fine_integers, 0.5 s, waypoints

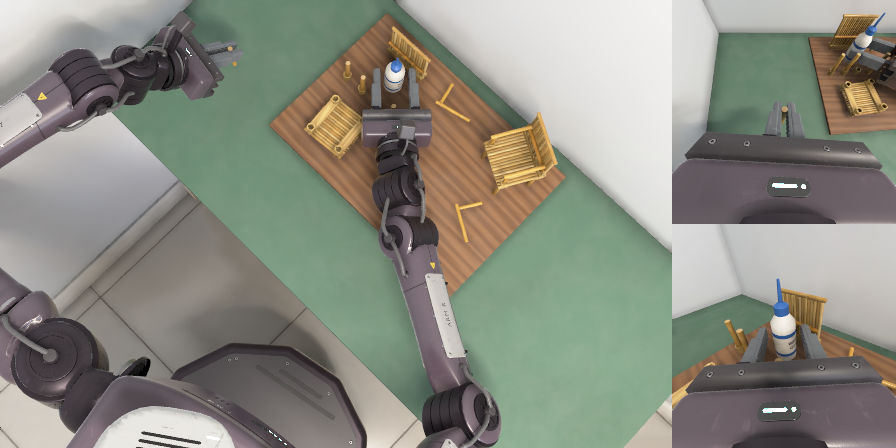R 713 130 49, 82 55 -18, 56 -83 0, 47. L 587 366 97, 72 -26 -65, -34 -94 0, 7. Base. Camera 234 -62 1330, 17 10 -98, 55 -84 0
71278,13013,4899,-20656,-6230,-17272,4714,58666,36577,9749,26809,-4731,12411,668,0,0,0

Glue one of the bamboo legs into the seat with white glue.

71336,12930,6498,-20650,-6227,-17277,2771,58676,36519,9733,26849,-4627,12444,0,-83,-10,-3
